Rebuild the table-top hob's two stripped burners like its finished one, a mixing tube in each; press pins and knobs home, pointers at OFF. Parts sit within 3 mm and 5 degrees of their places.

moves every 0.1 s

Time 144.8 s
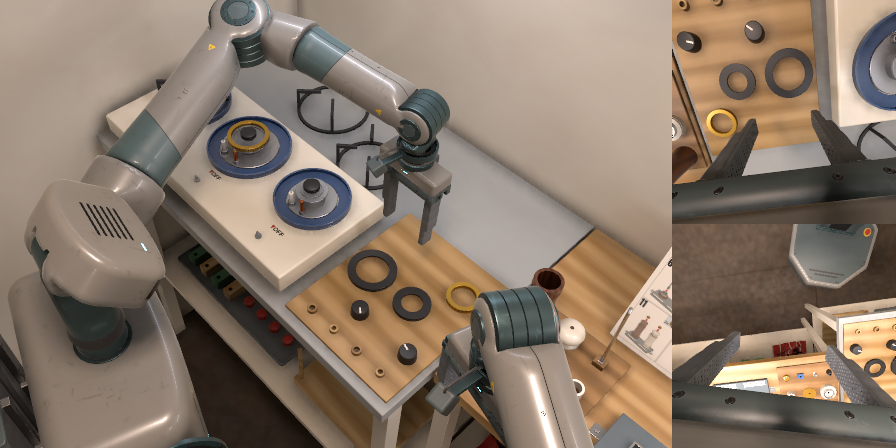C550 R537719340500600500456500590128e541670257 L530757457499600500433499574080e454677501

L560505448e564504454
L559507450
L551516456
L541526464
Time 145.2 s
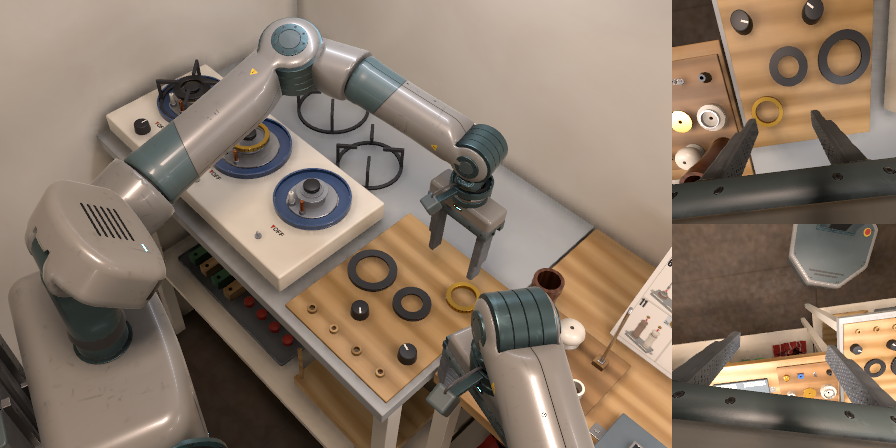C550 R537719340500600500456500590128e541670257 L549761440498600500433499574080e475679485

L526533477
L513533489
L504523497
hold
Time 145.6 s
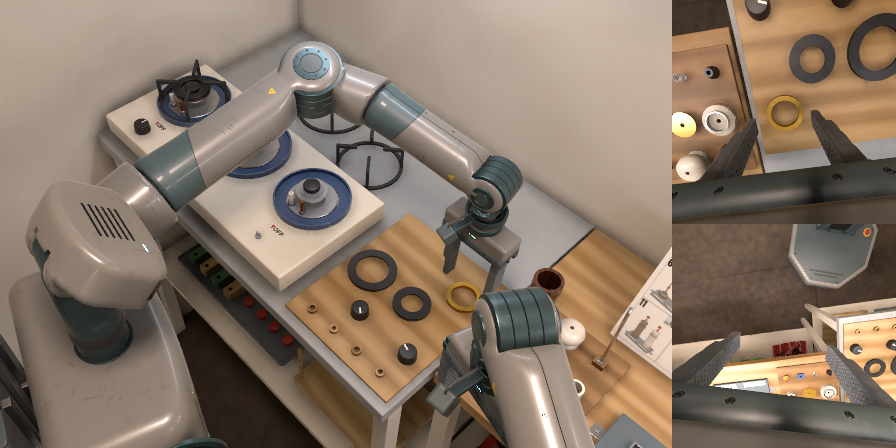C550 R537719340500600500456500590128e541670257 L554771436499600500433499574080e483686479

hold
hold
hold
hold
hold
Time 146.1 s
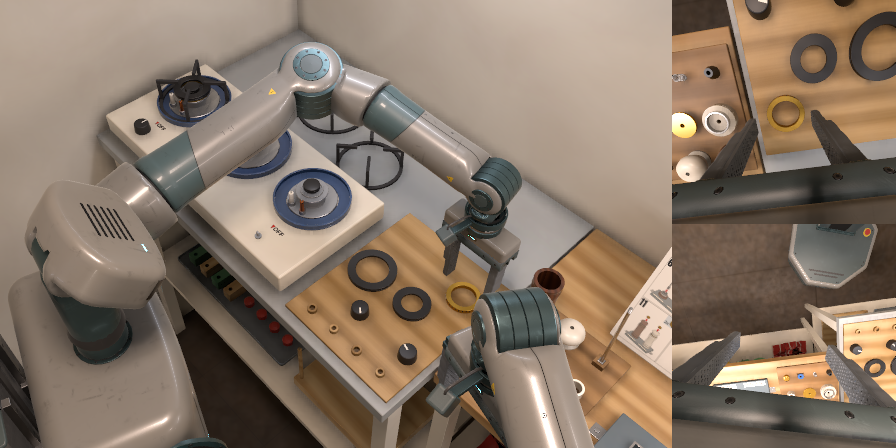C550 R537719340500600500456500590128e541670257 L555771436499600500433500574080e483686479

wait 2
L498499502
hold
L498499502
hold
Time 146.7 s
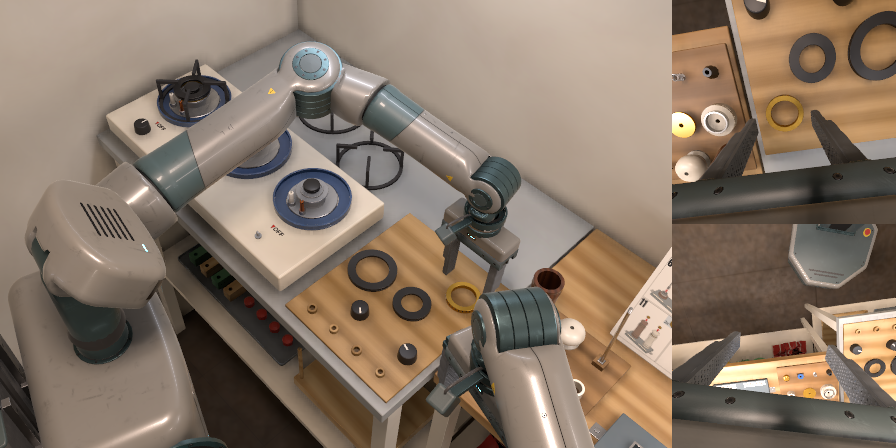C550 R537719340500600500456500590128e541670257 L554771436499600500433500574080e483686479

L498499501
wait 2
L498511501
L498522501
L498531501e505517499
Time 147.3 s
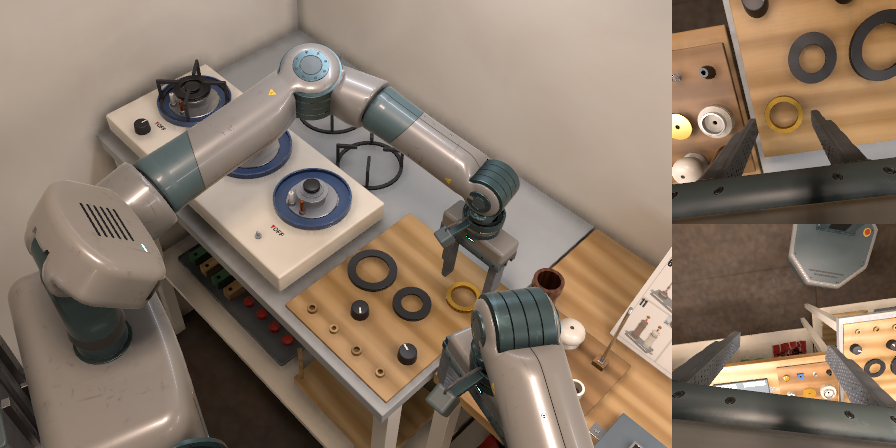C550 R537719340500600500456500590128e541670257 L554774437499600500433499574080e483688480

L499529501
L499519501
L499509500
hold
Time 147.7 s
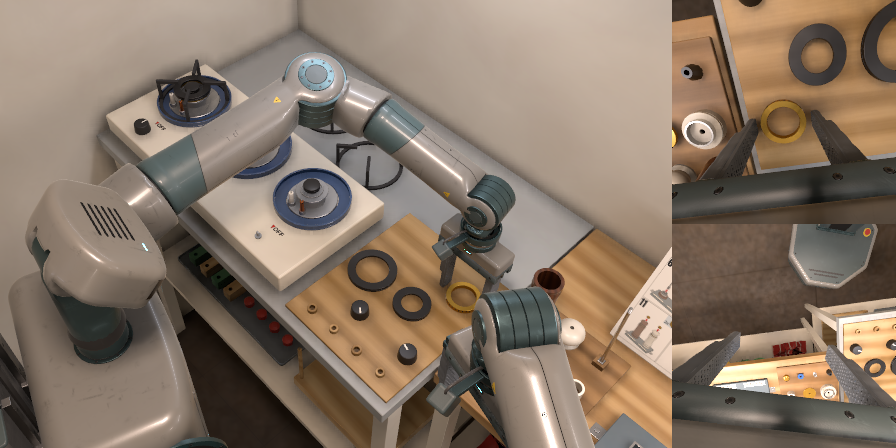C550 R537719340500600500456500590128e541670257 L554782437499600500433500574080e484692480

hold
L498499500
L498499500500500499460
L498499500500500499460
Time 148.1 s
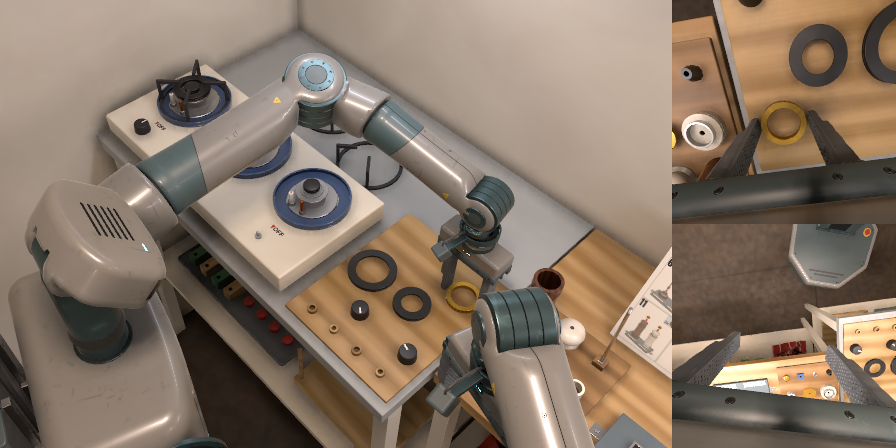C550 R537719340500600500456500590128e541670257 L554782436500600500433500574065e484692480

L499499501500500500460
L499499501500500500490
L499499500500500500490
L499499500500500500490
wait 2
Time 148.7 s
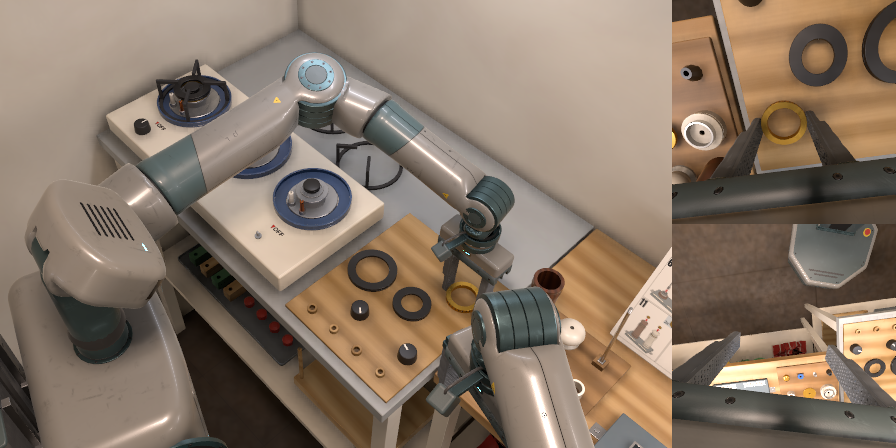C550 R537719340500600500456500590128e541670257 L554782437500600500433500574065e484692480

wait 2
L496488502
L490477506
L475470518
L458471530
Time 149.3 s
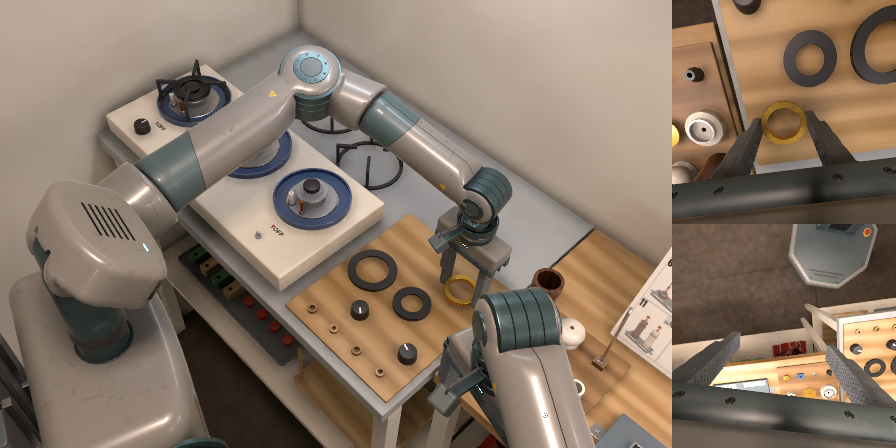C550 R538719340500600500456500590128e541670257 L551777439500600500433500574065e481689482

L446473539e451480542
L441474543e444481543
L439474543e442484540
L439474543e439488538
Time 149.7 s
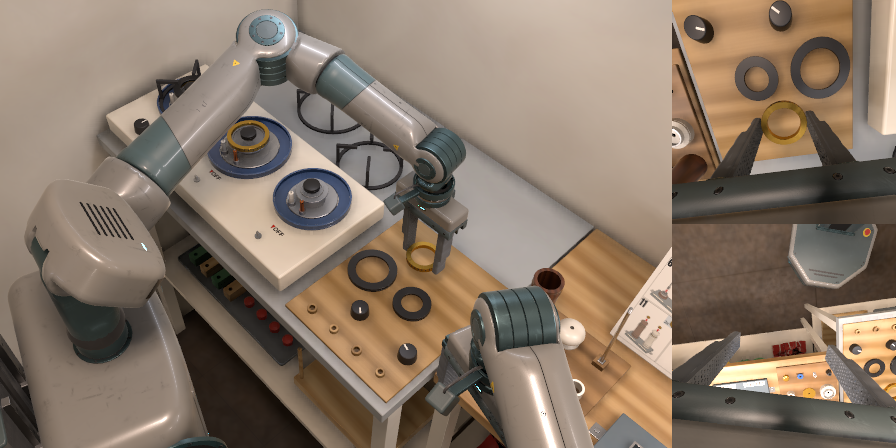C550 R537719340500600500456500590128e541670257 L533768452501600500433500574065e462682497

L439475543e436490535
L439475543e434493532
L438475544e432496528
L439474544e430499525
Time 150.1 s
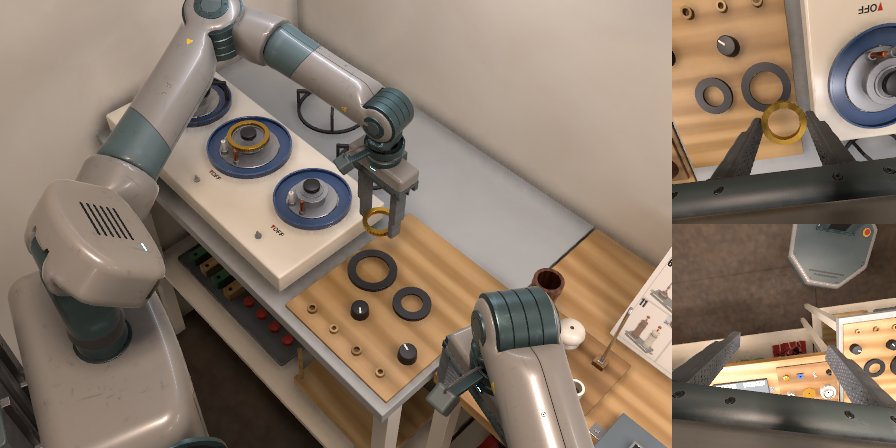C550 R537719340500600500456500590128e541670257 L512760467501600500433500574065e439679509

L439475543e429501521
L440476542
L442482541
L447490537
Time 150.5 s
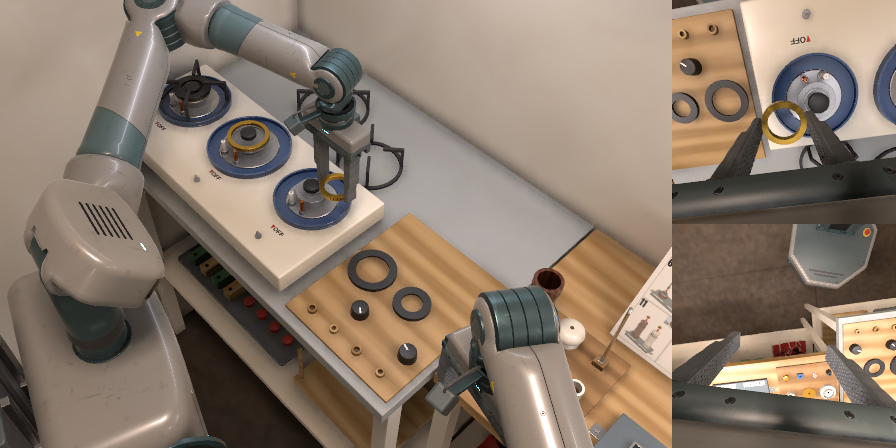C550 R537719340500600500456500590128e541670257 L492752482501600500433500574065e414680516

L461505527
L477516515
L490517506
hold
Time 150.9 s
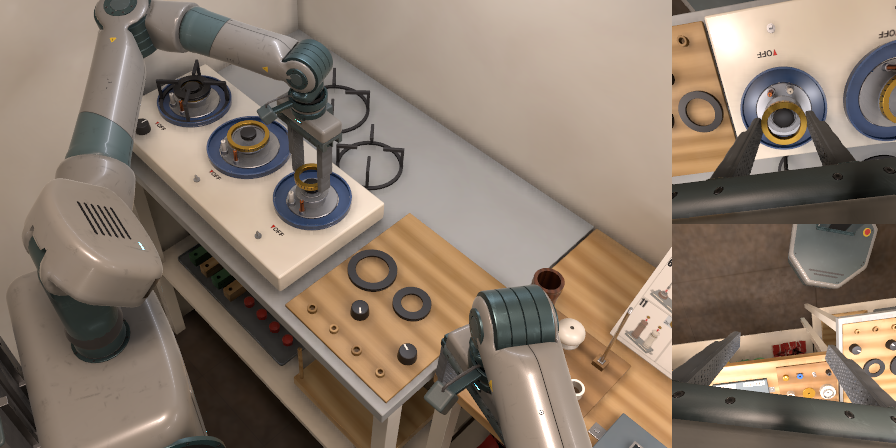C550 R537719340500600500456500590128e541670257 L482755489500600500433500574065e402686518

hold
L499499499
hold
hold
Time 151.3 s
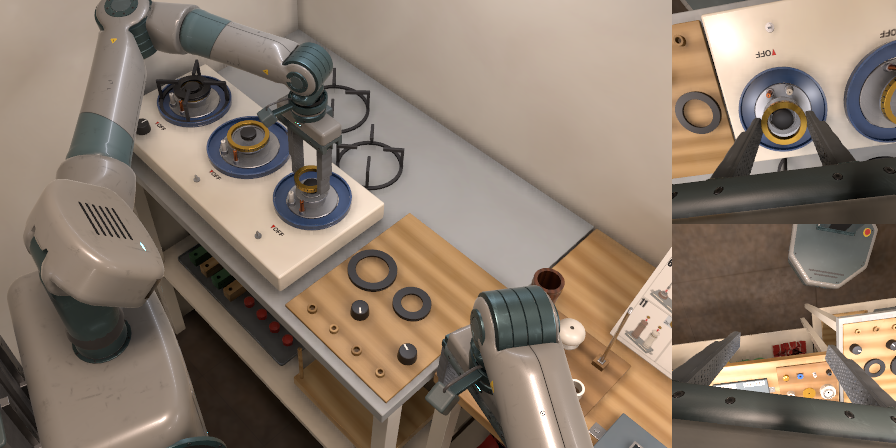C550 R537719340500600500456500590128e541670257 L482756489500600500433500574065e402687518

hold
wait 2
L500499498
hold
hold
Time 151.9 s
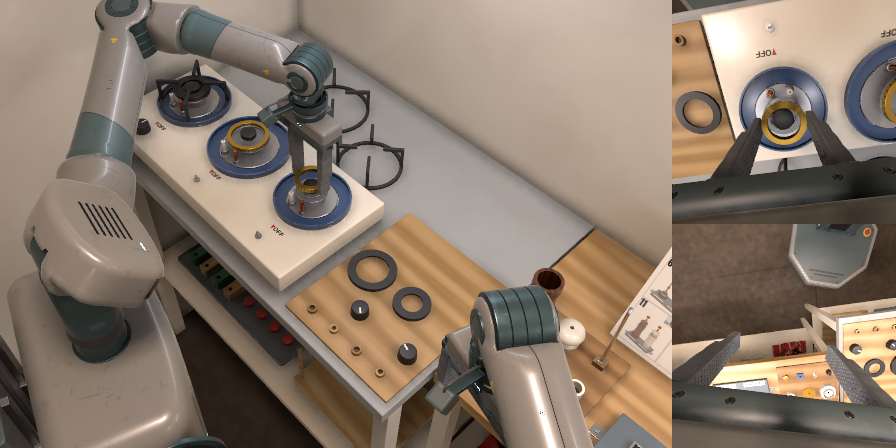C550 R537719340500600500456500590128e541670257 L482756489500600500433500574065e402686518

hold
hold
L499506499
L499513498e501502501
L499515499e502503501
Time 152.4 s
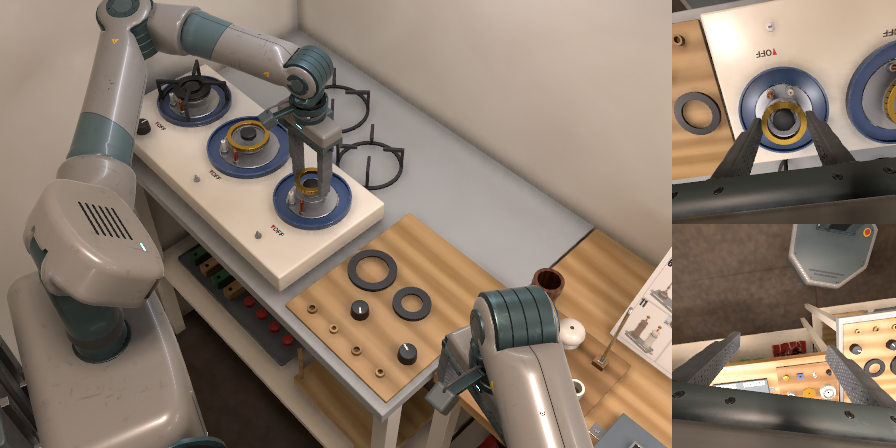C550 R537719340500600500456500590128e541670257 L482758489500600500433500574065e403687518

L500512499e502503501
L499508499e503501500
L499506499e503502500
L499503499
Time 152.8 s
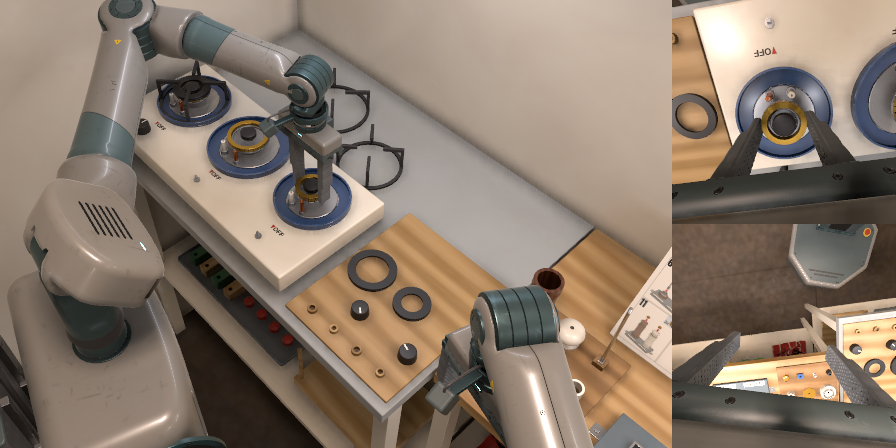C550 R537719340500600500456500590128e541670257 L482762489500600500433500574065e403688519

hold
hold
L499500499500500500512
hold
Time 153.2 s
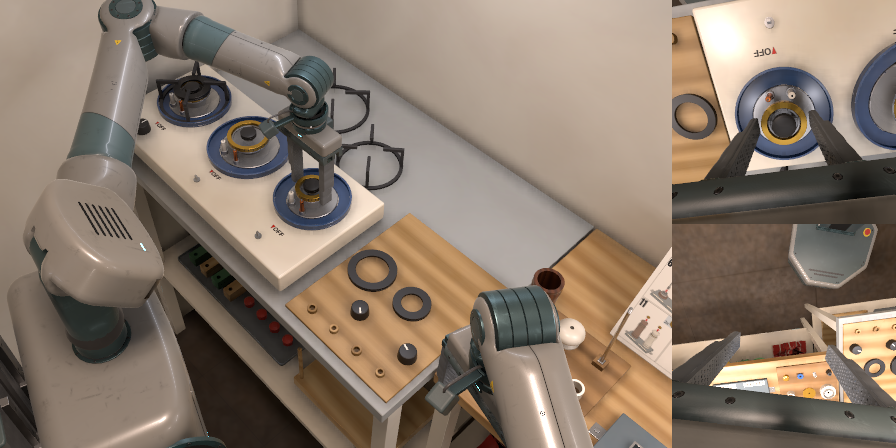C550 R537719340500600500456500590128e541670257 L482763489500600500433500574077e403688519

hold
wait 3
L500486500
L501474498500499500500
L511466486500494499500
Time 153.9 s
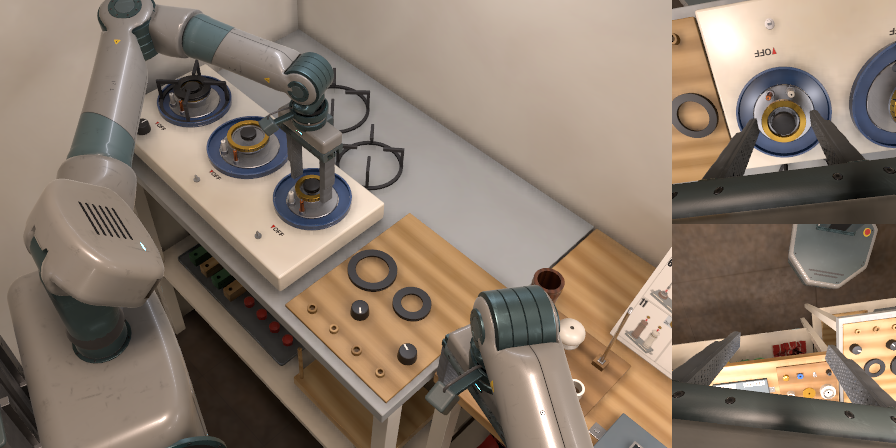C550 R537719340500600500456500590128e541670257 L482759489500600500433500574077e403687518

L522469471500488500500e533474492
L536484455500482500500e554472488
L546500444500477500534e568475484
L550512437500474500500e578482479
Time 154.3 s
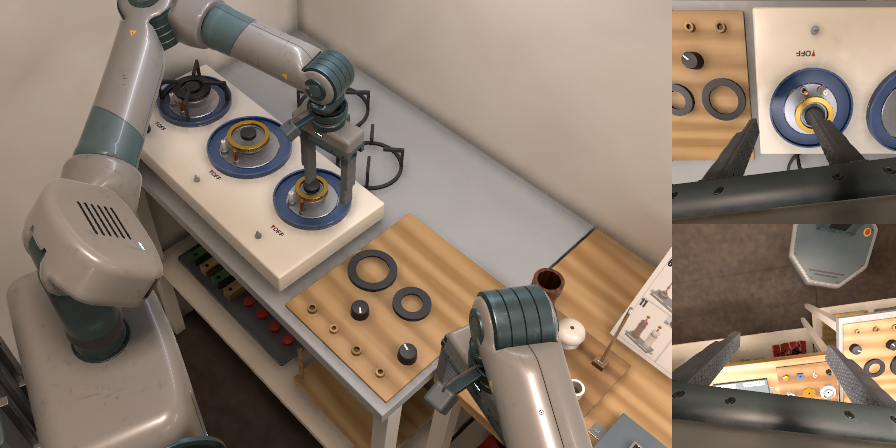C550 R537719340500600500456500590128e541670258 L493753476500600500420500561079e418678515

L550518437500474500500e579487475
L544526443500477499500e571495475
L535534454500481499500e560505478
L522539470499487499500e541512486
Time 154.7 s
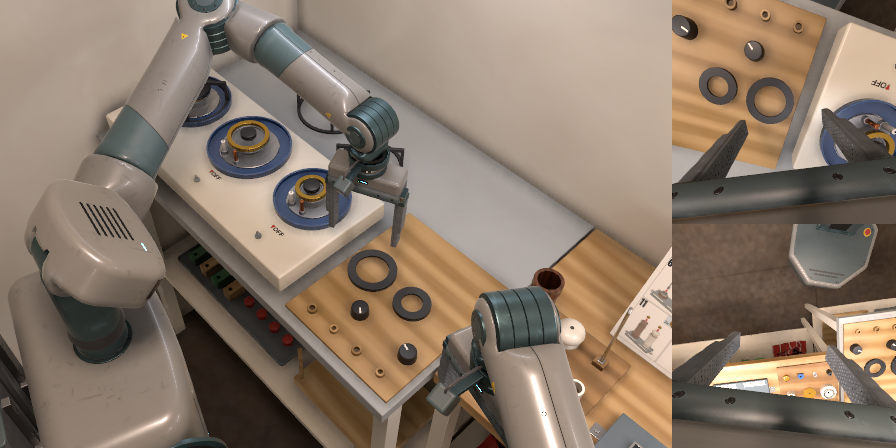C550 R537719340500600500456500590128e541670257 L509761457499600501407499536111e443675506

L512536484e526517493
L504525494
hold
L499503500
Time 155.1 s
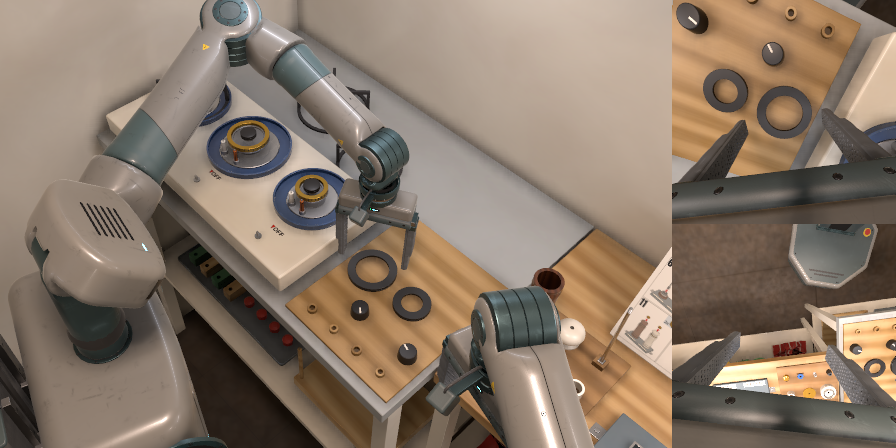C550 R537719340500600500456500590128e541670257 L512771453499600500405500530111e449679505

hold
hold
hold
hold
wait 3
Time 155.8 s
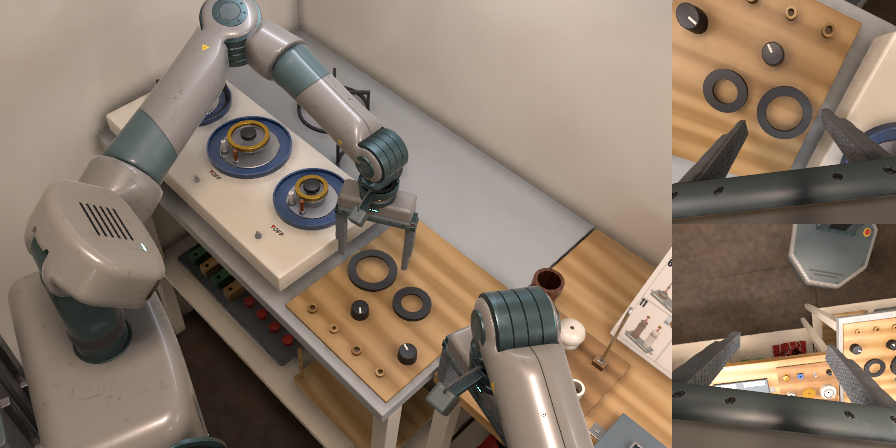C550 R537719340500600500456500590128e541670257 L512771453500600500405500530111e449680505

hold
L498511501
L498523501
L498531501
L499529501
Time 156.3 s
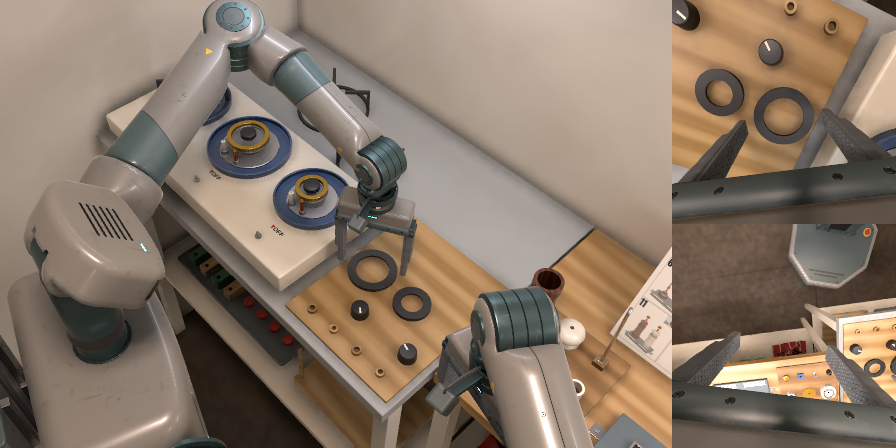C550 R537719340500600500456500590128e541670257 L512777453500600500405500530111e450683505

L499519501
L499509500
hold
hold
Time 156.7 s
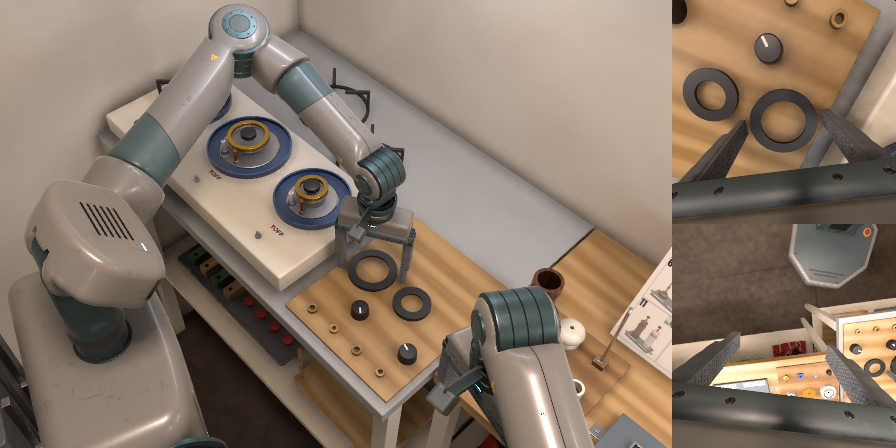C550 R537719340500600500456500590128e541670257 L512782453500600500405500530111e451686506

hold
L499499500500500500460
L499499500500500500460
L499499500500500500460
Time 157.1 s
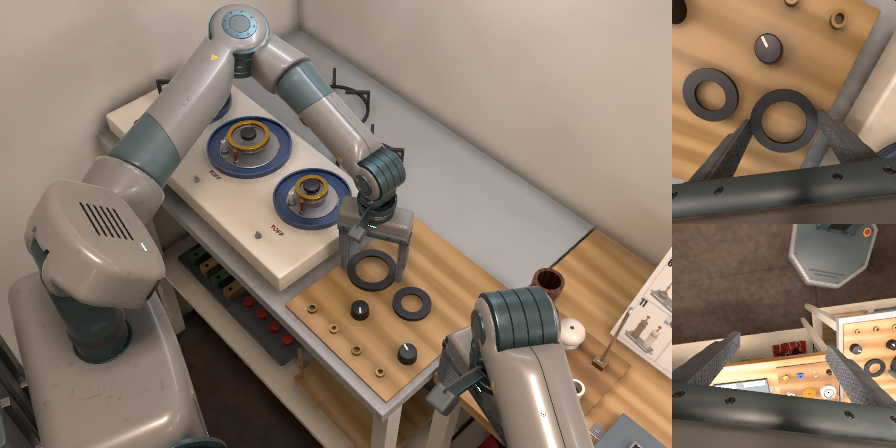C550 R537719340500600500456500590128e541670257 L512782453500600500405500530096e451686506

L499499500500500500490
L499499500500500500490
L499499500500500500490
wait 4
L499485500
L499470500e495482498
L499448501e490471497
L495436504500501500500e483467498
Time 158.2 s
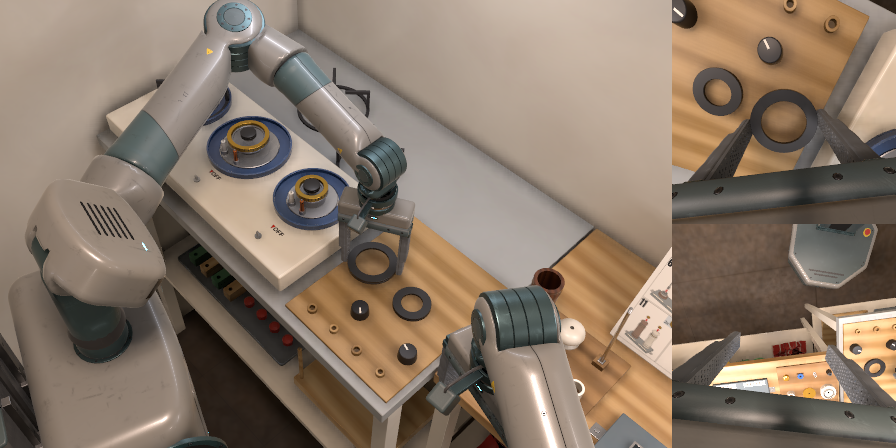C550 R537719340500600500456500590128e541670257 L512774453500600500405500530096e449681505

L484436517500504500500
L470447532500507500500
L458466547500510500500
L451483556500511500500e432510524
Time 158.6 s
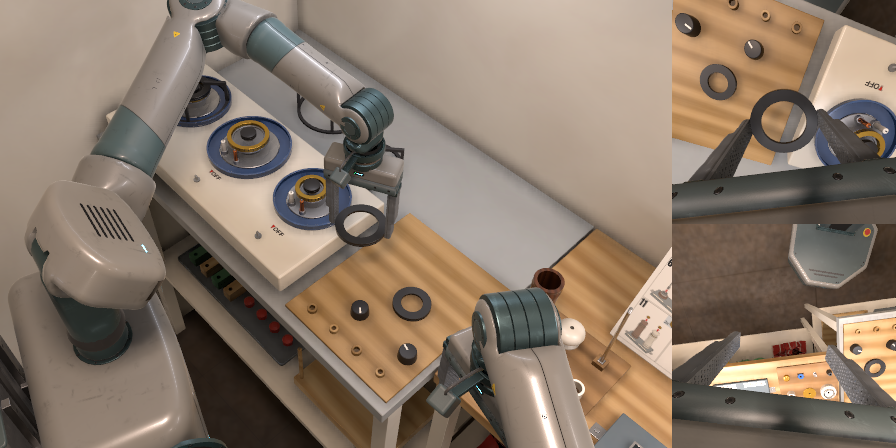C550 R537719340500600500456500590128e541670257 L504755462501600500407501537096e434675510

L447494559500512501500e430517522
L446497560501512501500e427521519
L446499560501512501500e427525515
L446499561501512500500e428528510
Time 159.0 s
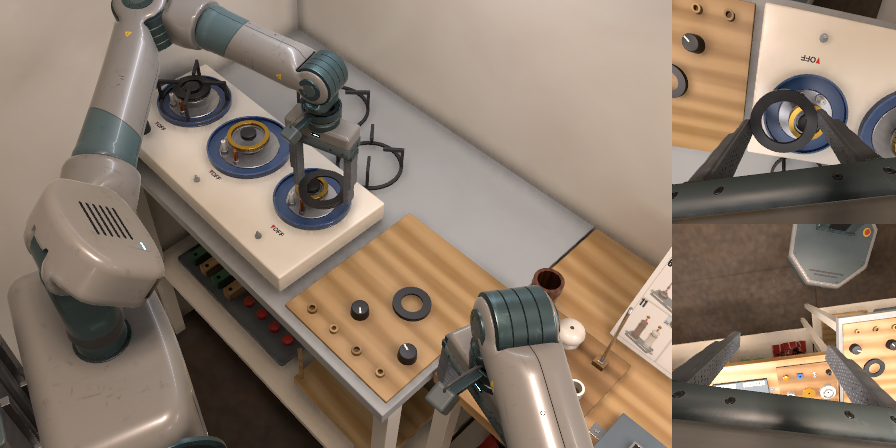C550 R537719340500600500456500590128e541670257 L486754483500600499413501550096e408682517

L446499561501512500500e432529505
L447498561501512501500e437529501
L447498561501512501500e442532498
L447498560501512501500e446531495
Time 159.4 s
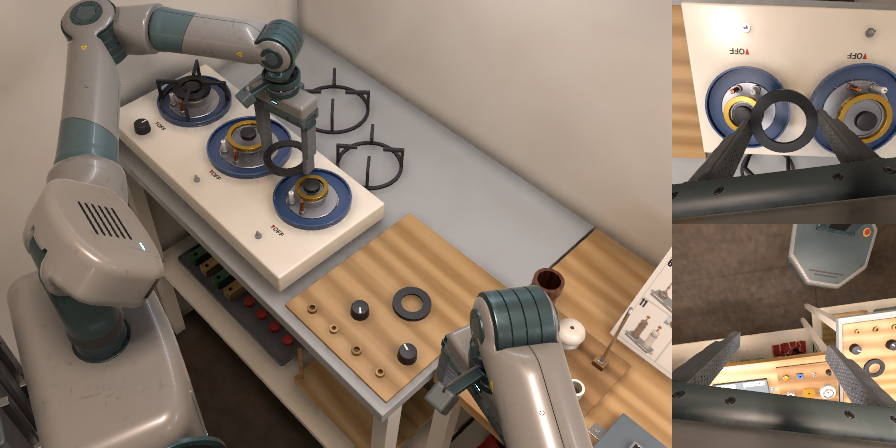C550 R537719340500600500456500590128e541670257 L468753504501600499422501562096e384692518

L447499560501512501500e452530493
L450500556501512501500e457525491
L460504545501509501500
L473509531501506500500
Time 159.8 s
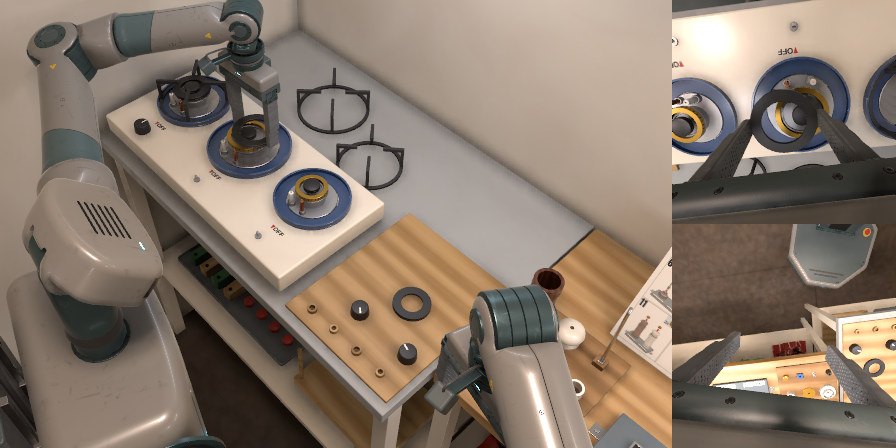C550 R537719340500600500456500590128e541670257 L451754523500600499431501572096e368702515

L486508516
hold
L498500501
hold
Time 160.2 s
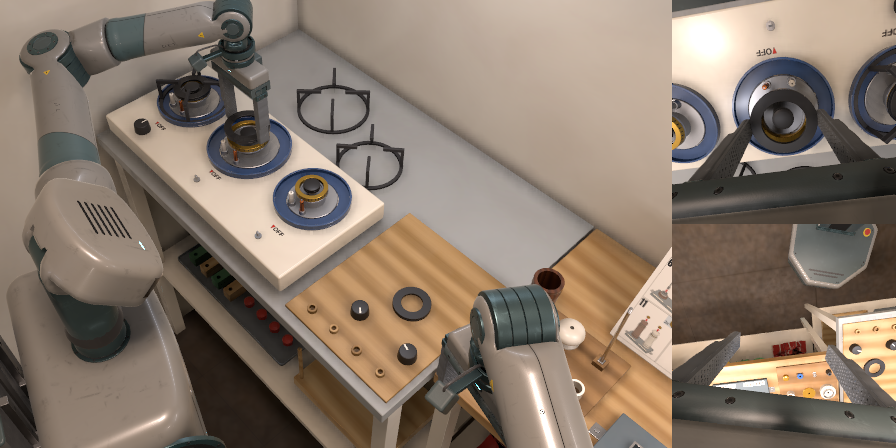C550 R537719340500600500456500590128e541670257 L448756528500600500433500574096e365705514

hold
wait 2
L500498498
L501498498
hold
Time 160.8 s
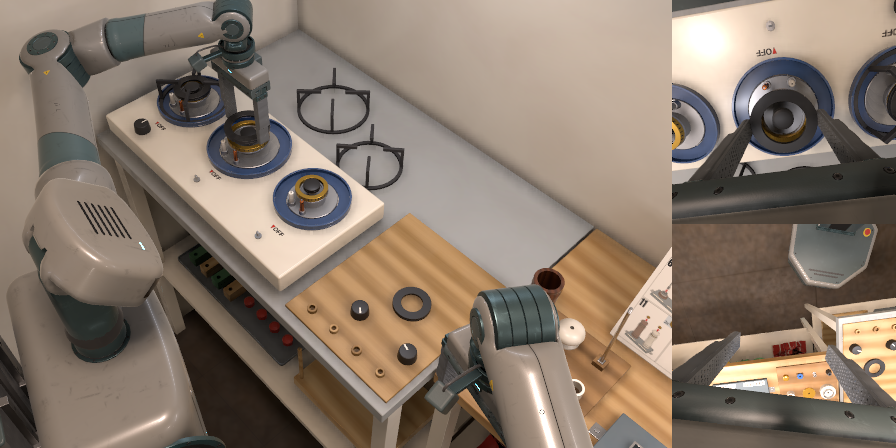C550 R537719340500600500456500590128e541670258 L448756528500600500433500574096e365705514

L500498498
hold
hold
L499503498
L499508498
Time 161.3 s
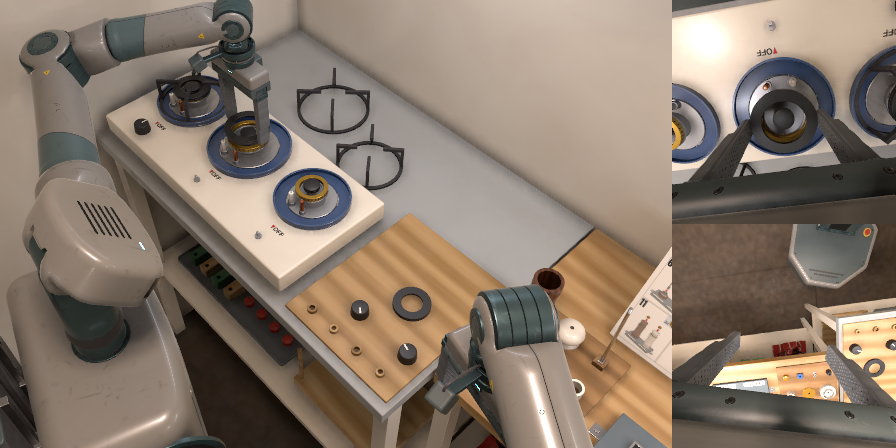C550 R537719340500600500456500590128e541670258 L448757527500600500433500574096e365705514

L499510498
L500508499
L500506499
L500505499
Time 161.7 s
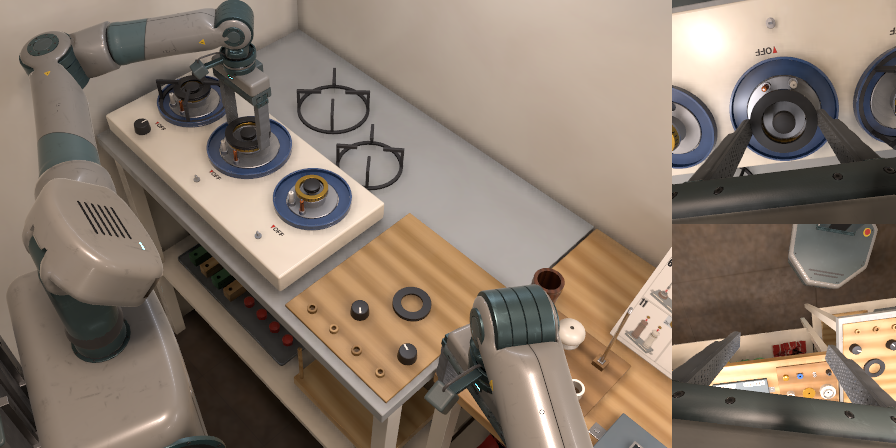C550 R537719340500600500456500590128e541670257 L448761527500600500433500574096e365705514

L499503499
hold
hold
L500500499500500500512
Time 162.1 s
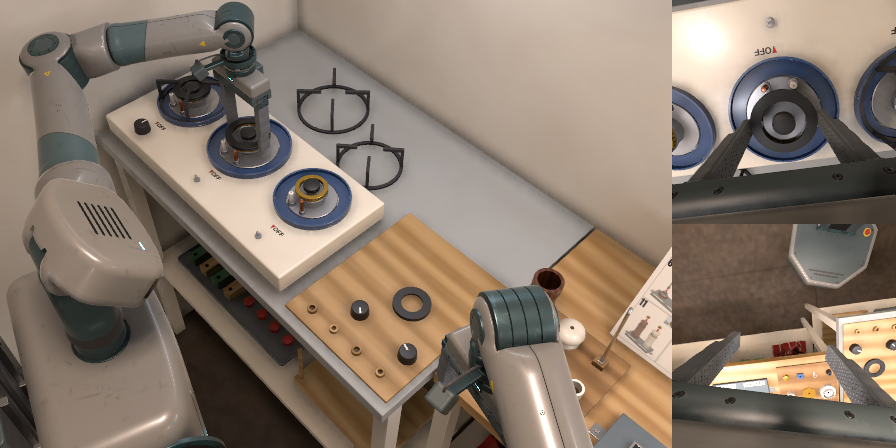C550 R537719340500600500456500590128e541670257 L448761527500600500433500574097e365706514

hold
hold
hold
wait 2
L499487499
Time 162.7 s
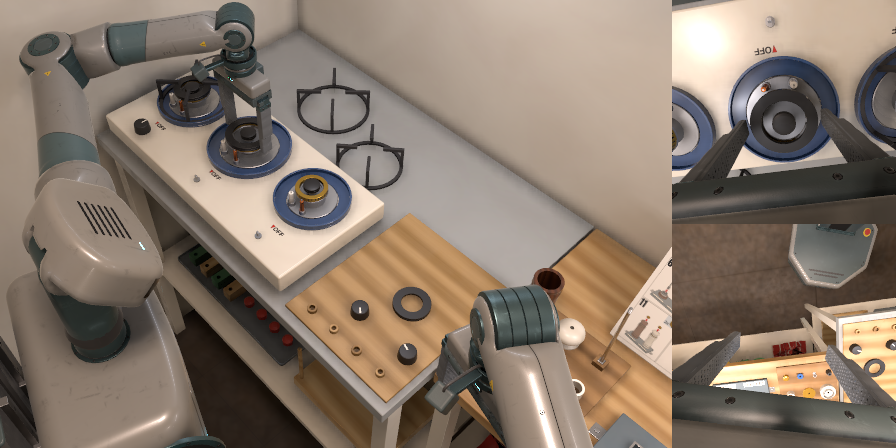C550 R537719340500600500456500590128e541670258 L448761527500600500433500574108e365705514

L501476496
L512471484
L525475469
L539484454
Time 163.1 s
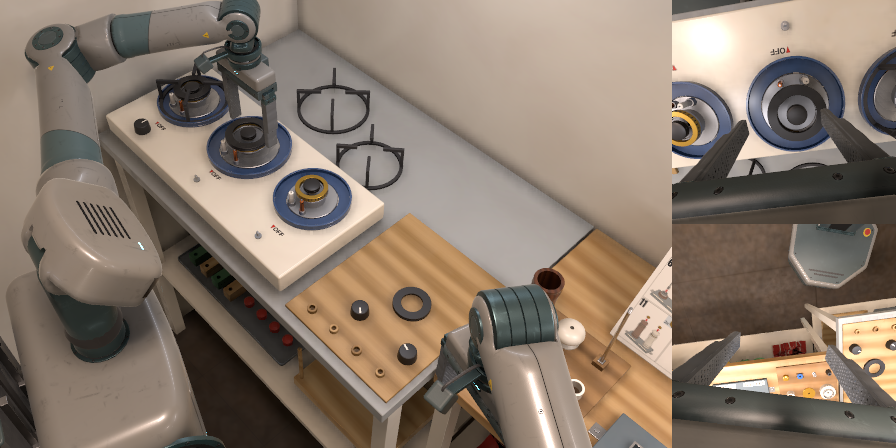C550 R537719340500600500456500590128e541670258 L453753521500600500433500574108e368702515

L546493445e545470509
L550499440e552466507
L551502439499500500479
L551502439
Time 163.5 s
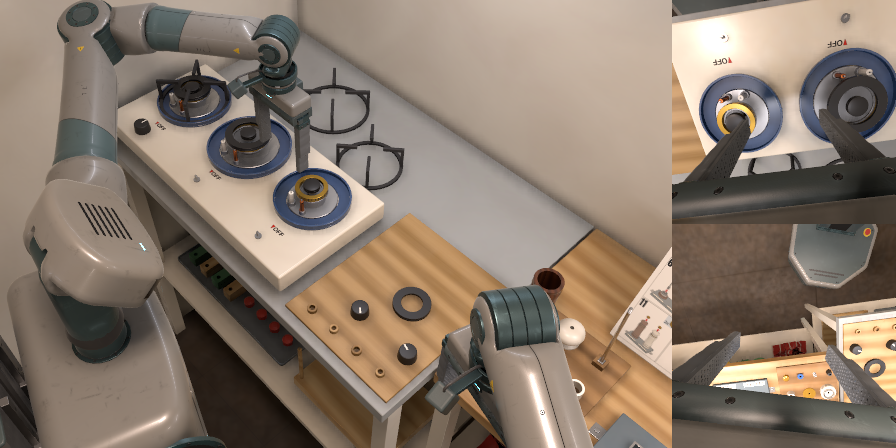C550 R537719340500600500456500590128e541670258 L471753502499600501433499574089e385691518

L551502438
L552502438e571472495
L552503438e573473491
L552502438e575475486
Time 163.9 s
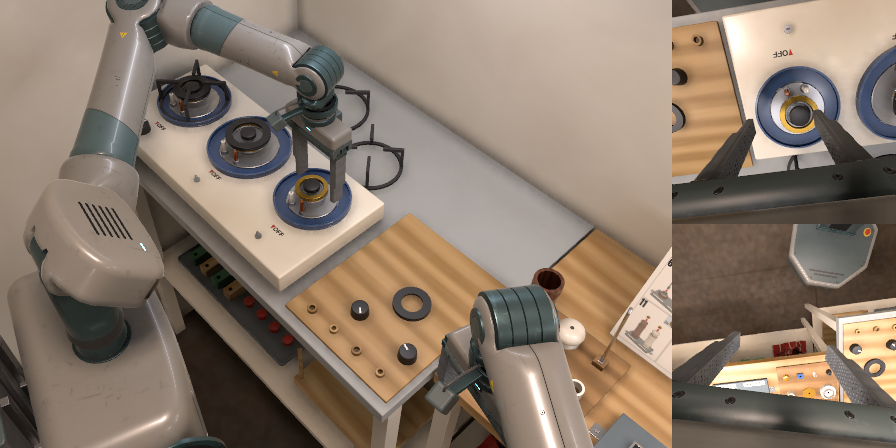C550 R537719340500600500456500590128e541670258 L488754481499600500433499574087e409681517

L552502438e575479482
L552502439e576483477
L552502439e575486472
L552503439e574489468
